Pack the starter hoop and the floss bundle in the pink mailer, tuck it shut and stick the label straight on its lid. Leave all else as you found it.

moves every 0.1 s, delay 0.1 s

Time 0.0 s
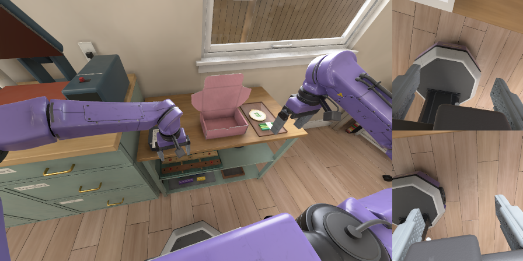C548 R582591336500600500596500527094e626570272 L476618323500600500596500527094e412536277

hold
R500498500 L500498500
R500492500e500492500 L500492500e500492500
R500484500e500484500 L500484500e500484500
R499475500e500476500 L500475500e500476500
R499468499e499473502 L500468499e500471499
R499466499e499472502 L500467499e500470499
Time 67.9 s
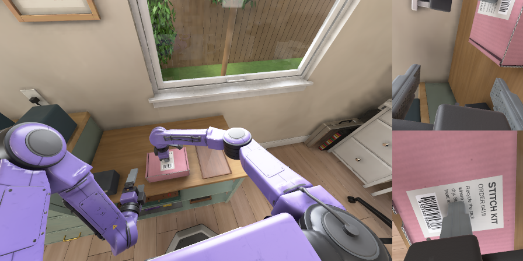C548 R456669344500600500480500598000e535593321 L431644310482531593506595469094e415552286

R505497473
R505507478
R502512487
R501511495
hold
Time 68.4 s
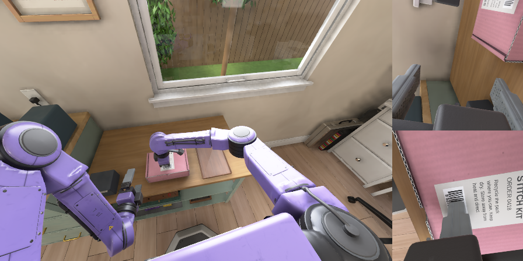C548 R458669336500600500480500598000e538593321 L430644310482531593506595469094e414552286

hold
hold
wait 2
R501488500
R503471501500500500540e509487505
R515456504500500500540e522480509
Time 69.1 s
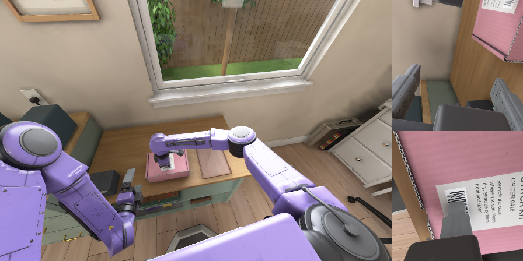C548 R458667336500600500481500598013e539591322 L430644310482531593506595469094e414552286

R529451506500500500540
R544455509500500500540
R553460510500500500540e555476508
R558464511500500500514e558479504
R559466511e559482499
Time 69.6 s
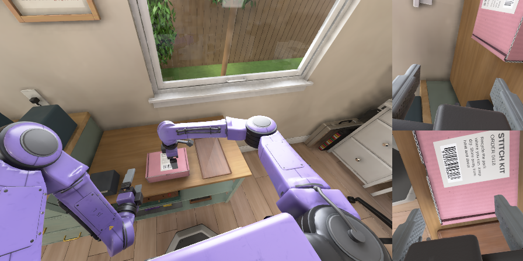C548 R474650339499600501481499598094e556582326 L430644310482531593506595469094e414552286

R552471510
R543477508
R527486505
hold
R505497501
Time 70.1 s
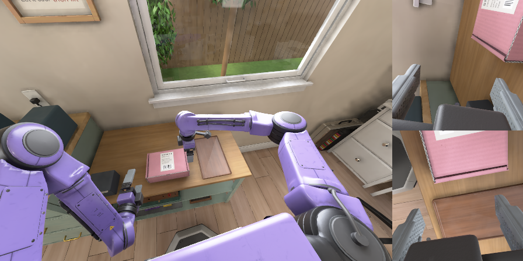C548 R489642342499600501481499598094e571578324 L430645310482531593506595469094e414553286

hold
hold
hold
hold
hold
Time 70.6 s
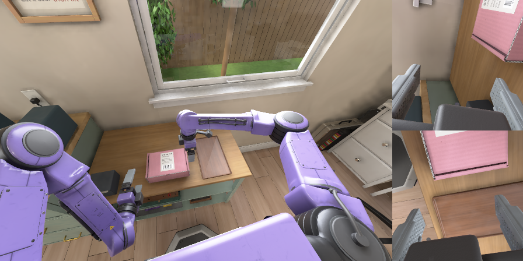C548 R489642342499600501481499598094e571578324 L430645310482531593506595469094e414553286

hold
hold
hold
hold
hold
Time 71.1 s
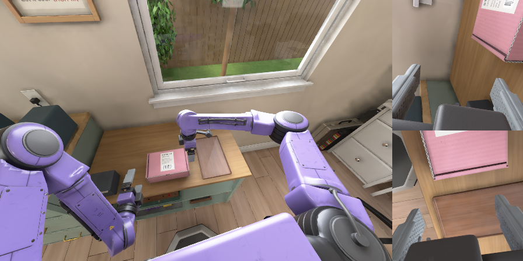C548 R489642342499600501481499598094e571578324 L430645310482531593506595469094e414553286

done
